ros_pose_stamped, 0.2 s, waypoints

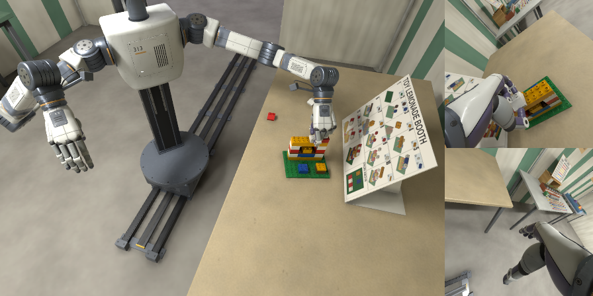R 540 -315 272, 0 0 -100, 100 0 0, 96, tips 15 -12 123, 21 106 124, 4 106 125, -13 107 122, -28 104 102. L 703 403 109, 7 -3 -100, -88 48 -8, 21, tips 17 -22 106, 17 -71 108, 6 -45 62, -10 -43 56, -22 -41 51. Base. Camera 1154 -160 838, -60 26 -76, 44 90 -3
right_pose: {position: {x: 0.5399, y: -0.3147, z: 0.2725}, orientation: {x: -0.707, y: -0.707, z: 0.000, w: 0.000}}
right_gripper: {position: 0.0960}
right_thumb: {thumb_x: 0.0150, thumb_y: -0.0120, thumb_z: 0.1231}
right_index: {index_x: 0.0211, index_y: 0.1056, index_z: 0.1242}
right_middle: {middle_x: 0.0040, middle_y: 0.1063, middle_z: 0.1253}
right_ring: {ring_x: -0.0125, ring_y: 0.1067, ring_z: 0.1216}
right_little: {little_x: -0.0281, little_y: 0.1044, little_z: 0.1022}
left_pose: {position: {x: 0.7034, y: 0.4031, z: 0.1094}, orientation: {x: -0.511, y: 0.859, z: -0.032, w: 0.020}}
left_gripper: {position: 0.0214}
left_thumb: {thumb_x: 0.0172, thumb_y: -0.0218, thumb_z: 0.1057}
left_index: {index_x: 0.0166, index_y: -0.0714, index_z: 0.1080}
left_middle: {middle_x: 0.0063, middle_y: -0.0449, middle_z: 0.0623}
left_ring: {ring_x: -0.0099, ring_y: -0.0428, ring_z: 0.0557}
left_little: {little_x: -0.0217, little_y: -0.0415, little_z: 0.0512}
base: {forward: 0.0000, left: 0.0000, turn_left: 0.000}

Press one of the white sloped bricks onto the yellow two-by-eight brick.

right_pose: {position: {x: 0.5395, y: -0.3147, z: 0.2727}, orientation: {x: -0.707, y: -0.708, z: 0.000, w: 0.000}}
left_pose: {position: {x: 0.7034, y: 0.4031, z: 0.1250}, orientation: {x: -0.514, y: 0.857, z: -0.033, w: 0.015}}
left_gripper: {position: 0.0286}
left_thumb: {thumb_x: 0.0159, thumb_y: -0.0169, thumb_z: 0.1066}
left_index: {index_x: 0.0159, index_y: -0.0776, index_z: 0.1076}
left_middle: {middle_x: 0.0063, middle_y: -0.0443, middle_z: 0.0691}
left_ring: {ring_x: -0.0099, ring_y: -0.0402, ring_z: 0.0604}
left_little: {little_x: -0.0217, little_y: -0.0405, little_z: 0.0542}
base: {forward: 0.0002, left: -0.0003, turn_left: 0.000}
